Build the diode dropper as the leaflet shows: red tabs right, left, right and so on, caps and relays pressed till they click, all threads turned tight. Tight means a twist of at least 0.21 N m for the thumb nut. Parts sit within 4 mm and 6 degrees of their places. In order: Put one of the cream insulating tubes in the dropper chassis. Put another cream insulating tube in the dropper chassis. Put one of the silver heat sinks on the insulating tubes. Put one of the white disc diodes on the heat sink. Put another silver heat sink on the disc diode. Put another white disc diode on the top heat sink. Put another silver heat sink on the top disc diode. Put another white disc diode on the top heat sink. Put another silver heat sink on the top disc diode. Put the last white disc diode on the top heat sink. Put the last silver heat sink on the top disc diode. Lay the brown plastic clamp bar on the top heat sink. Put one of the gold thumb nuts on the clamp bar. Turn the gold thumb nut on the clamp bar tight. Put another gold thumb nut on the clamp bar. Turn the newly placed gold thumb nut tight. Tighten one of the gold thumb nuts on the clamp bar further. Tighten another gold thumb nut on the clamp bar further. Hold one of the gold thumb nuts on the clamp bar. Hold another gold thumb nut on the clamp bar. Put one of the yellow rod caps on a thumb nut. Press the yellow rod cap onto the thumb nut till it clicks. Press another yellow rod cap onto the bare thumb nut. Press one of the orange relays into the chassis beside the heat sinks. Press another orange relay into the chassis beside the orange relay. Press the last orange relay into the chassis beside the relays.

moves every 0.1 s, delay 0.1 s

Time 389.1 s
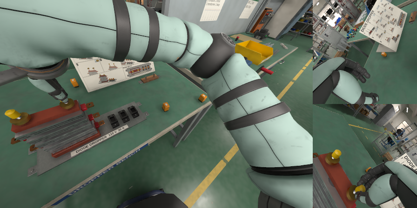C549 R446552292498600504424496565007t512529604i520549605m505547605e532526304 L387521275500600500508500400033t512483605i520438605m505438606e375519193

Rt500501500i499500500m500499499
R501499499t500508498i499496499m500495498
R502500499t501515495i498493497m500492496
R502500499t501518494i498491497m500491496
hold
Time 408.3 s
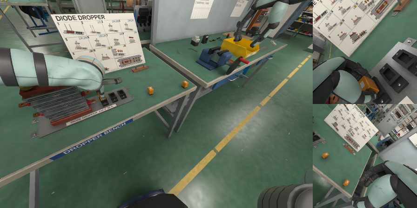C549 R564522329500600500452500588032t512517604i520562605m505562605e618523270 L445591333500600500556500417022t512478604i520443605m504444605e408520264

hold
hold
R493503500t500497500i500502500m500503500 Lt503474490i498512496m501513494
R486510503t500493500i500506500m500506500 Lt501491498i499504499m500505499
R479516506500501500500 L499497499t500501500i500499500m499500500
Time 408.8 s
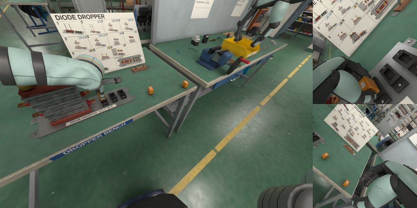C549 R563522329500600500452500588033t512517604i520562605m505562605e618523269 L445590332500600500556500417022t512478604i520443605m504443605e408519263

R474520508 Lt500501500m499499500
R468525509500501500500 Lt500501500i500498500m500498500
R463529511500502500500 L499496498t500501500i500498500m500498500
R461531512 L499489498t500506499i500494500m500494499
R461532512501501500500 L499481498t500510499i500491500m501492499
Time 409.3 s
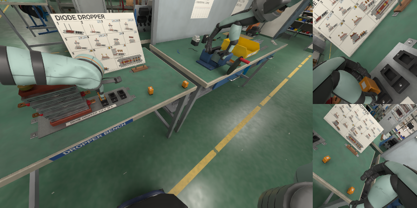C549 R547536334500600499454501589045t512510604i520568605m505568605e614526279 L445589332500600500556500417028t512481605i520441605m504441606e408519263

R461532512501502501500 L499471497500501500500t500507500i500494500
R461531512 L497461495t501503500
R461531512501501500500 L492454491500502500500m501499500
R460531512501502500500 L488450488500503500500e491479479
R460531512 L485449485500503500500
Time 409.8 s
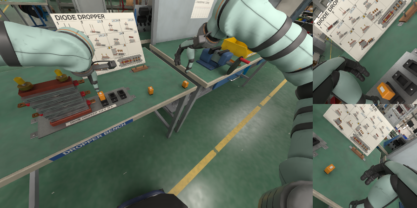C549 R526554342500600500457500590045t512510604i520568605m505568605e602534294 L443572330500600500554500416043t513489604i520434605m505433605e405511256

R461531513500502500500 L484449483500503500500
R464531512 L484448483500504500500
R467530510501501501500 L484449483499504501500
R473528508501501501500 L484449483499504501500
R481525506501501500500 L483450482500504500500
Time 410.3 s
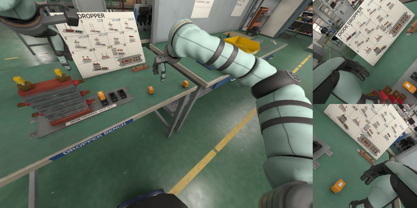C549 R506571349500600499459501591045t512510604i520568605m505568605e586543305 L435544322500600501548501412042t513488604i520434605m505433605e399500242

R490520504501501500500 L479455478500505500500
R496515501 L474461472500506500500
R499508499 L468473467499508500500
L464484463499509500500
L462493461500509500500
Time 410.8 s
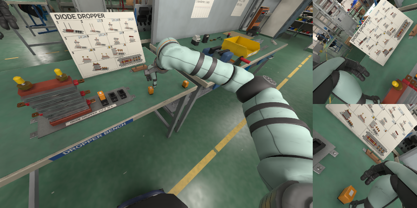C549 R500582351500600500460500592045t512510604i520568605m505568605e580549307 L422523309500600501537501407042t513488604i520434605m505433605e390499226

L461498461500509500500
L461499461499510501500
L461499461499510501500
L463500463499509500500
L466500465499508500500
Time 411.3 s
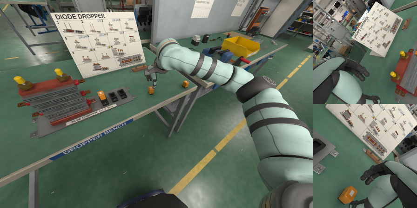C549 R501582351500600500460500592045t512510604i520568605m505568605e581550307 L400521288500600501519501402042t513488604i520434605m505433605e378512204

L472499471499507500500
L480499479499505500500
L490499489
L498499496
L501499499499500501500
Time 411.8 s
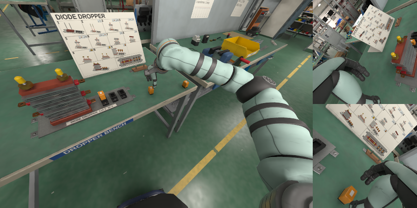C549 R501582351500600500460500592045t512510604i520568605m505568605e581550308 L387521275501600501508501400042t513488604i520434605m505433605e375520193

hold
hold
hold
R502498499 L502498499
L503498499
R502499500
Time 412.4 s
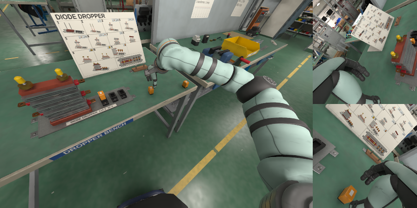C549 R501582351500600500460500592045t512510604i520568605m505568605e581550307 L387521275500600500508500400042t513488604i520434605m505433605e375519193

hold
hold
hold
R500503499
R500507499
R500509500
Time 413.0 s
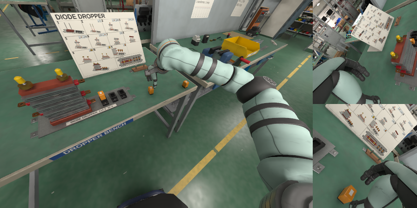C549 R501583351500600500460500592045t512510604i520568605m505568605e581550307 L387521275500600500508500400042t513488604i520434605m505433605e375519193

R499509500
R500509499
R500509499
R500509499
R501509499
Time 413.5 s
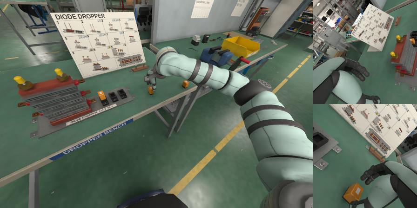C549 R500588352500600500460500592045t512510604i520568605m505568605e581553307 L387521275500600500508500400042t513488604i520434605m505433605e375519193

R501509499
R501508499
R501505499
R501502500
hold
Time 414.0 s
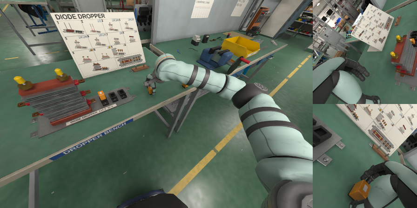C549 R500594351500600500460500592045t512510604i520568605m505568605e581556307 L387521275500600500508500400042t513488604i520434605m505433605e375519193

R501499499
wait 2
Rt500504500i500497500m500498500
Rt500506500i500495500m500495500
Ri500495500
Rt500505500i500495500m500495500
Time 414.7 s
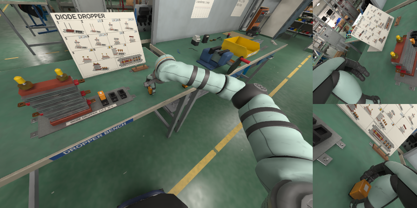C549 R500594352500600500460500592038t512514604i520565605m505565605e581556307 L387521275500600500508500400042t513488604i520434605m505433605e375519193

Rt500504500i500495500m500496500
Rt500504500i500495500m500496500
Rt500504500i500494500m500496500
Rt500504500i500494500m500496500
Rt500504500i500496500m500496500
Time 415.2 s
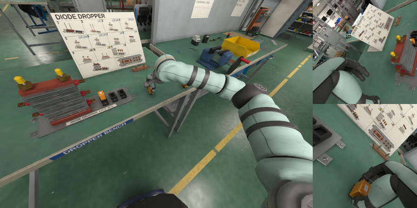C549 R500594352500600500460500592027t512519605i520558606m505559605e581556307 L387521275500600500508500400042t513488604i520434605m505433605e375519193

Rt500499500i500500499m500496500
Rt501507499i499496499m500498500
Rt502517495i499491497m500494497
Rt503527491i498486496m500490496
Rt503528490i498486496m500489495
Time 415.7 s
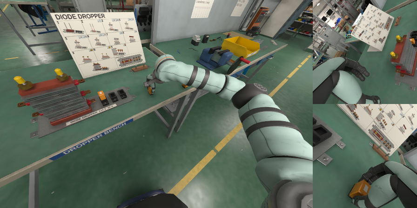C549 R500594352500600500460500592023t513520604i520556605m505557605e581556307 L387521275500600500508500400042t513488604i520434605m505433605e375519193

Ri498485495m499488495
Rm499488495
R501498499
R501493499
R500486499
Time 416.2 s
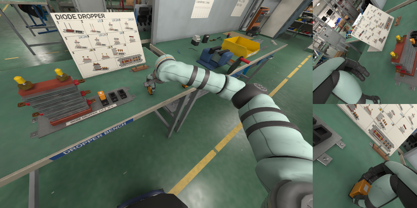C549 R500594352500600500460500592022t512521604i520556605m505556605e581556307 L387521275500600500508500400042t513488604i520434605m505433605e375519193

R496478498500499500500
R490472496500498500500
R477475492500497500500
R464480489500496500500
R457487487501495500500
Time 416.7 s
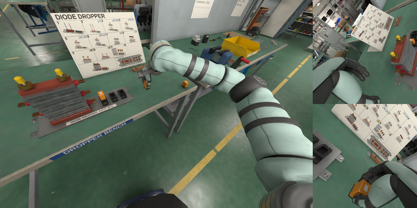C549 R492583349500600500457500590022t512521604i520556605m505556605e576551309 L387521275500600500508500400042t513488604i520434605m505433605e375519193

R454492485501494500500
R454495485500494501500
R457495486500495501500
R462496487500495501500
R467497489501495500500
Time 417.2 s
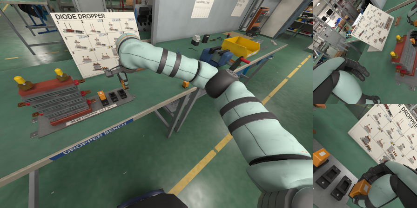C549 R468579342500600500448501585022t512521604i520556605m505556605e555549312 L387521275500600500508500400042t513488604i520434605m505433605e375519193

R473499491501496500500
R479501493500497501500
R487505495
R495506497
R499504498
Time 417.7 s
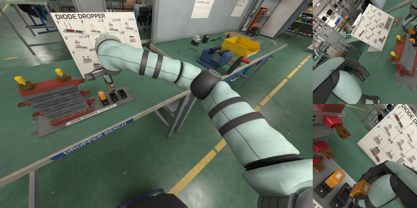C549 R455581339501600500443501583022t512521604i520556605m505556605e542549310 L387521275500600500508500400042t513488604i520434605m505433605e375519193

hold
hold
hold
R501501499t504532487i497482494m500486494
R501504499500501501500t504533485m500485493
R501505499500502501500i498481493
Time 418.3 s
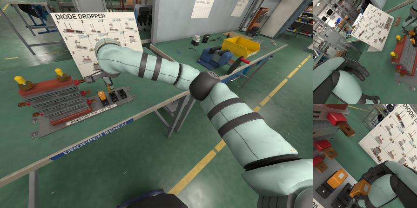C549 R455583339500600500444500583022t512521604i519556605m505556605e542551310 L387521275500600500508500400042t513488604i520434605m505433605e375519193

R501505499500502501500i498481493
R501505499
R501505499500501501500
R501505499
R501504499
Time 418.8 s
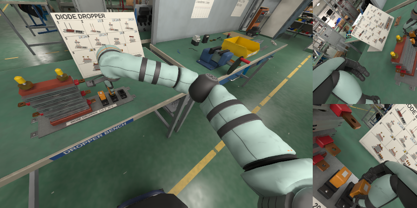C549 R455587338498600500446499584022t512522604i520556606m506556605e542553310 L387521275500600500508500400042t513488604i520434605m505433605e375519193

R501503499
R501503499
R501505499
R502506499
R502507499
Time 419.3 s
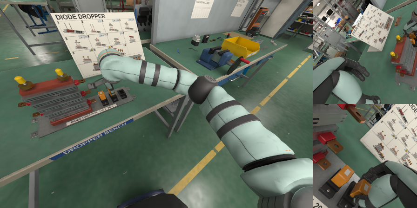C549 R454589339498600500446499584022t512522604i520556606m506557604e542555310 L387521275500600500508500400042t513488604i520434605m505433605e375519193

R502509499
R502509499
R502509499
hold
hold
R501503499
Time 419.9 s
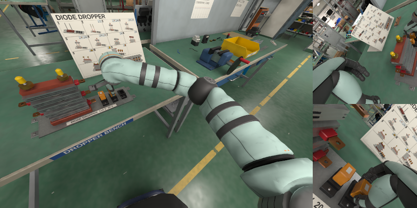C549 R454590339498600500446499584022t512522604i520556606m506557604e542556311 L387521275500600500508500400042t513488604i520434605m505433605e375519193

R501500499
R501498498
R501496498
R501496498
hold
